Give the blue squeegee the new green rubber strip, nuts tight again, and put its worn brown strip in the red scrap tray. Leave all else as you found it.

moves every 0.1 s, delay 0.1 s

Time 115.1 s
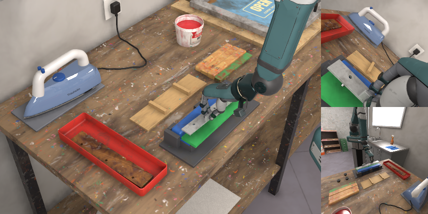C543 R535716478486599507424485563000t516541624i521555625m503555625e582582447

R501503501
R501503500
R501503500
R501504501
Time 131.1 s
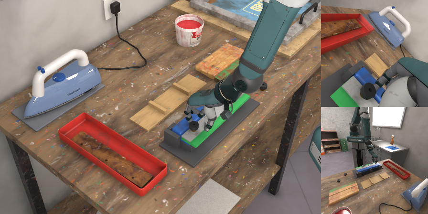C543 R528718472499600500416500555019t515524624i515574626m506544574e579583443

R474500506500498499500i500497500
R485501488500496499500i499500500
R488499480500495500500i500501500
R487499480500495501500t507504500
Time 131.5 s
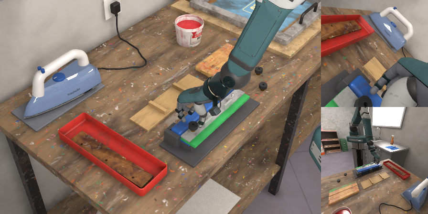C543 R521719472501600500415501552022t509519624i515569625m506543574e577585443

R502500479t508507500
R523500480t506510499
R526499495500502500500t502503500
R516499513500504500500t499500500
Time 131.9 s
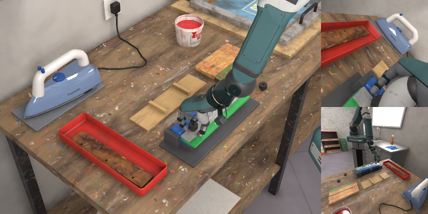C543 R524719465500600500413500549016t517525624i515570625m506544574e577583440

R512500521500505500500
R515501522500506500500t498499500
R501500523t499499500i498493499
R479500522i499491499
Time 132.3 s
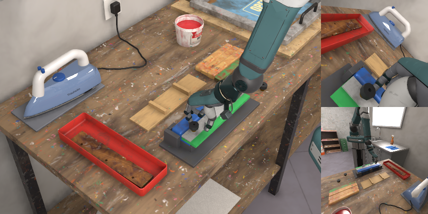C543 R528719472499600500416500555019t516524624i515574626m506544574e579583443

R474500506500498499500i500497500
R485501488500496499500i501500500
R489499480500495500500i500501500
R487499480500495501500t508504500
